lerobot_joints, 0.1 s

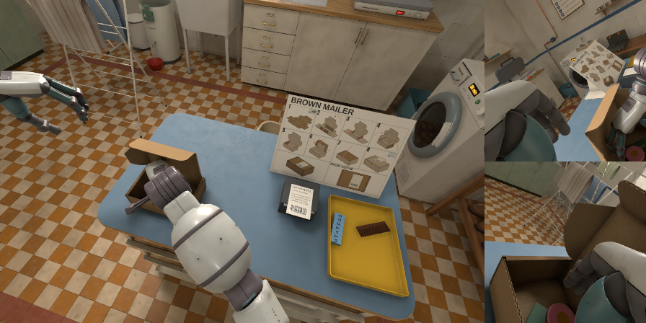R joints 70 8 -56 88 30 -64 17, 758 224 61, 11 10 -99, 73 67 15, 102, tips 22 -6 153, 30 118 157, 5 117 157. L joints 66 65 -23 95 102 -66 -31, 738 421 320, 18 -24 -95, -67 68 -30, 56, tips 21 -20 153, 30 -96 155, 6 -97 155. Torso joints 469. Base. Camera 441 -116 730, 60 14 -79, 28 -96 5
{"right_j1.pos": 70.5, "right_j2.pos": 7.8, "right_j3.pos": -56.3, "right_j4.pos": 88.1, "right_j5.pos": 29.9, "right_j6.pos": -63.8, "right_j7.pos": 17.4, "right_grip.pos": 86, "right_thumb_x.pos": 21.7, "right_thumb_y.pos": -5.6, "right_thumb_z.pos": 153.3, "right_index_x.pos": 30.0, "right_index_y.pos": 117.6, "right_index_z.pos": 156.7, "right_middle_x.pos": 5.4, "right_middle_y.pos": 117.0, "right_middle_z.pos": 157.1, "left_j1.pos": 66.3, "left_j2.pos": 65.4, "left_j3.pos": -22.7, "left_j4.pos": 94.9, "left_j5.pos": 101.7, "left_j6.pos": -66.0, "left_j7.pos": -30.9, "left_grip.pos": 47, "left_thumb_x.pos": 20.8, "left_thumb_y.pos": -19.6, "left_thumb_z.pos": 153.1, "left_index_x.pos": 30.2, "left_index_y.pos": -96.2, "left_index_z.pos": 154.6, "left_middle_x.pos": 5.7, "left_middle_y.pos": -96.6, "left_middle_z.pos": 154.7, "t1.pos": 468.6, "forward.pos": 0.0, "left.pos": 0.0, "turn_left.pos": 0.0}

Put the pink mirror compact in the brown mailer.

{"right_j1.pos": 69.9, "right_j2.pos": 9.2, "right_j3.pos": -57.9, "right_j4.pos": 94.2, "right_j5.pos": 21.4, "right_j6.pos": -64.9, "right_j7.pos": 19.8, "right_grip.pos": 100, "right_thumb_x.pos": 21.5, "right_thumb_y.pos": -18.6, "right_thumb_z.pos": 150.1, "right_index_x.pos": 30.1, "right_index_y.pos": 132.9, "right_index_z.pos": 151.8, "right_middle_x.pos": 5.8, "right_middle_y.pos": 132.4, "right_middle_z.pos": 152.7, "left_j1.pos": 66.2, "left_j2.pos": 65.5, "left_j3.pos": -22.6, "left_j4.pos": 95.0, "left_j5.pos": 101.7, "left_j6.pos": -66.0, "left_j7.pos": -30.8, "left_grip.pos": 48, "left_thumb_x.pos": 20.9, "left_thumb_y.pos": -19.4, "left_thumb_z.pos": 153.1, "left_index_x.pos": 30.2, "left_index_y.pos": -96.3, "left_index_z.pos": 154.6, "left_middle_x.pos": 5.7, "left_middle_y.pos": -96.6, "left_middle_z.pos": 154.6, "t1.pos": 468.6, "forward.pos": 0.0, "left.pos": 0.1, "turn_left.pos": 0.0}
